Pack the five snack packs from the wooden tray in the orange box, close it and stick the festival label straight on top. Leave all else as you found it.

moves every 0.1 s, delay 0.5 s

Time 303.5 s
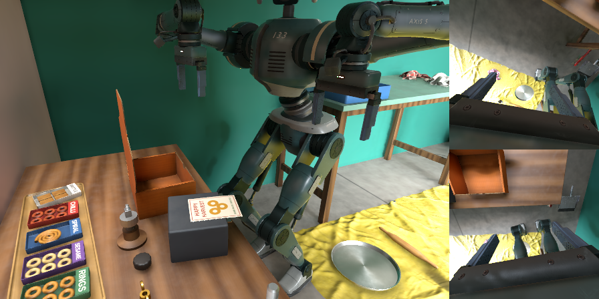C524 R473548461499600499443500582110e446504531 L560555396500600499443500582110e633502415

hold
R500498500 L500498500
R500493500e500493500 L500493500e500493500
R500485500e500485500 L500486500e500484500
R500479500e500479500 L500479500e500479500
R500474500e500477500 L500474500e500479500
R500474500e501477500 L500474500e500479500
R500479500e500479500 L500478500e500480500
R500480500e500479500 L500480500e500480500
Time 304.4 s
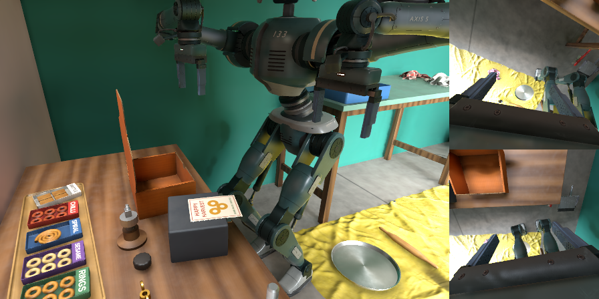C524 R473546461499600499443500582110e446503531 L560552396499600499443500582110e633502415

R500481500e500480500 L500481500e500480500
R500480500e500480500 L500480500e500480500
R500481500e500481500 L500480500e500480500
R500481500e500481500 L500481500e500480500
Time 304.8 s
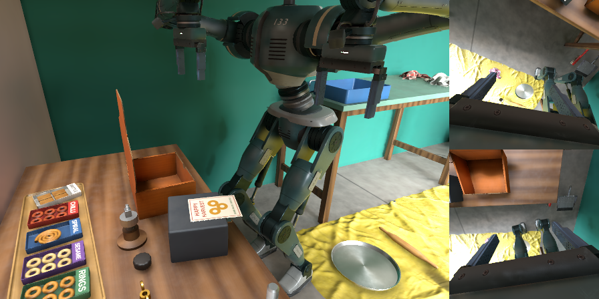C524 R473536461499600499443500582110e446494531 L560542396500600499443500582110e633493415

R500481500e500480500 L500481500e500480500
R500480500e500480500 L500480500e500480500
R500480500e500480500 L500481500e500480500
R500484500e499482500 L500485500e500480500
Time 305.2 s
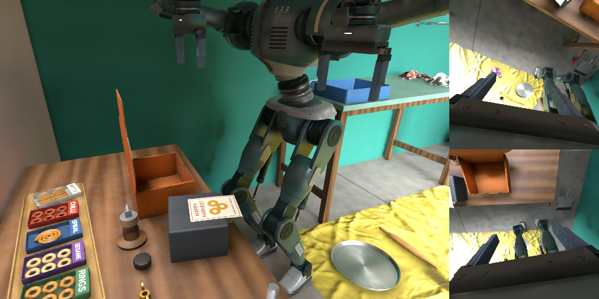C524 R473527461499600499443500582110e446485531 L560533396500600499443500582110e633484415

R500492500e499488500 L500491500e500485500
hold
hold
L500500500
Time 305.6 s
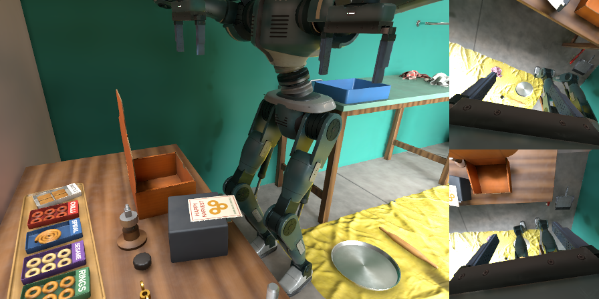C524 R473519461499600499443500582110e446477531 L560525396500600499443500582110e633476415

hold
R500499500500500500497 L500500500500500500496
R496502506500499500500 L493504502
R491506517500498500494 L483510506499501501495
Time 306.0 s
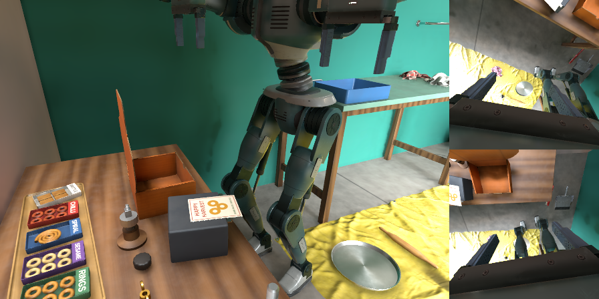C524 R473516461499600499443500582110e446472531 L560522396500600499443500582110e633470415

R485510529500497500500 L471517511499501502500
R480513538500496500494 L462522515498501503493
R477516542500496500500 L457526516498502503500
R476517544500496500494 L455527516498502503494
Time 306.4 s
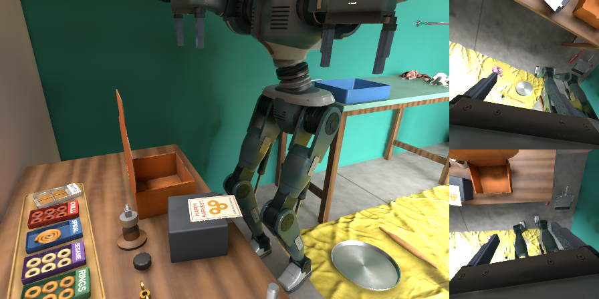C524 R473516462499600499443500582107e446472531 L560522396500600499443500582106e633470415

R477516544501495500500 L455527517498502503500
R477516544501495500494 L456526517498502503494
R477516544500495500500 L456526517498502503500
R477516544500496500495e504507550 L456527517498502503494
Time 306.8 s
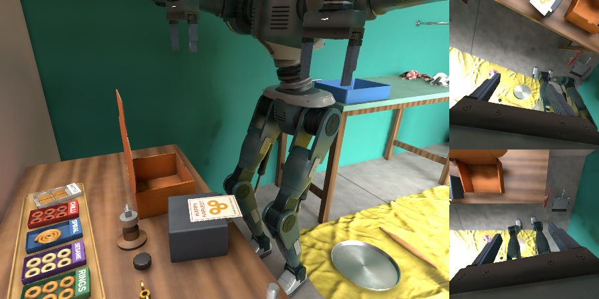C524 R466521474499600499439500579095e441475542 L547530401497600497444500583094e626480407

R477516544501496500500 L456527517498502503500
R477515543501495500494 L457526517498502503495
R477516543500495500500 L456526516498502504500
R477516543500496500497 L457526516498502504497
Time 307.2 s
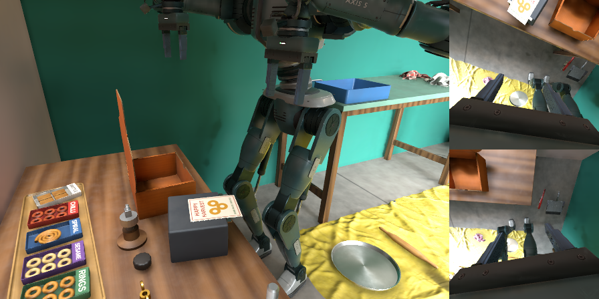C524 R456528493499600499434500575083e437481563 L529542408493600495446500584082e606505397

R481513537500497500500 L463522514498501503500
R486510528501497500500 L472516511498501502500
R491506516 L483510506
hold
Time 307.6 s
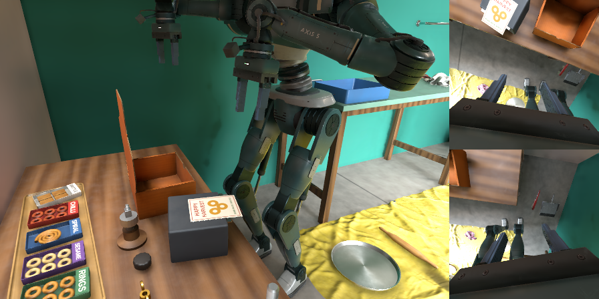C524 R446534511499600499429500570072e440484584 L510553415489599493449500586071e587520398

R500500501500500500500 L500501500500500501500
L501500500
hold
B501501500
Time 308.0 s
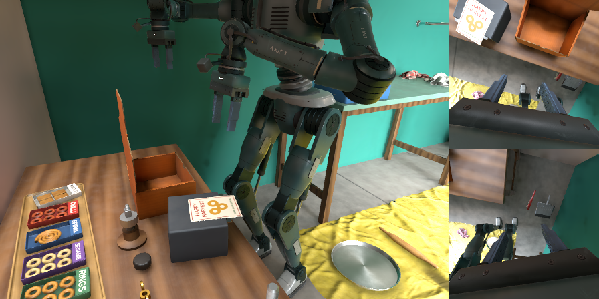C524 R439540525499600499425500567069e446488600 L496562420485598491450501587068e573528402

B505505499
B511510498
B517515497
B522519497
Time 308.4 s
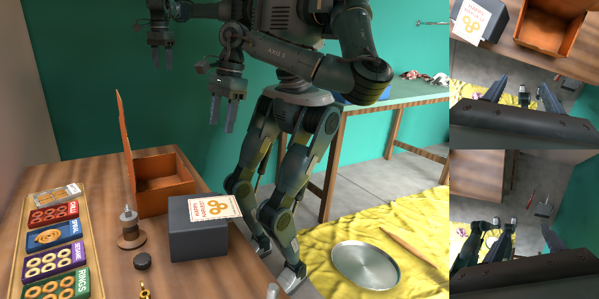C524 R438540526499600499425500566069e447488601 L495562420484598490450501587068e572529402

B526524496
B530528495
B534531494
B537533494
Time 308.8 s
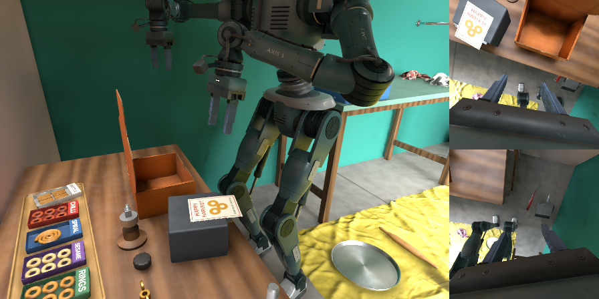C524 R438540523499600499426500567069e447488599 L494562417484598490450501587068e571529400

B539535494
B541537493
B542538493
B542538493
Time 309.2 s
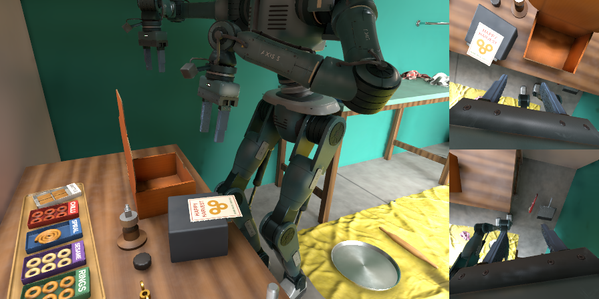C524 R434540509499600499426500568069e444488586 L489562403484598491452501587068e566529386

B541538493
B540536493
B538535493
B536532494
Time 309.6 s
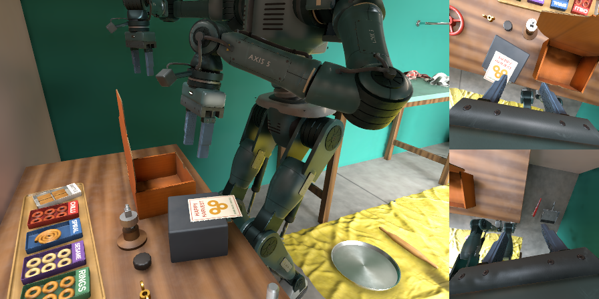C524 R429540490499600500428500569069e440488567 L482562382484598491453500588068e559529364

B533530495
B529526496
B524522496
B519518496
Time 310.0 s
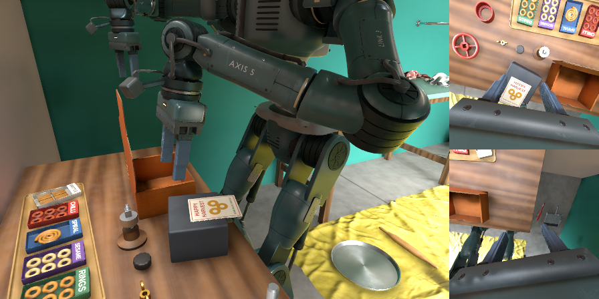C524 R423540470499600500429500571069e436488547 L474562361484598491455500589068e550529341

B514513497
B509508499
hold
hold
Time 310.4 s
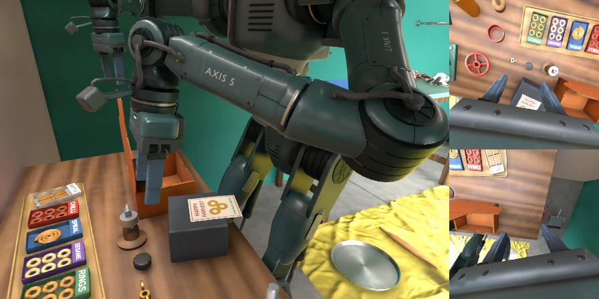C524 R418540454499600500430500572069e432488530 L467562344484598492456500590068e543529323

hold
hold
hold
R494509490 L488507498
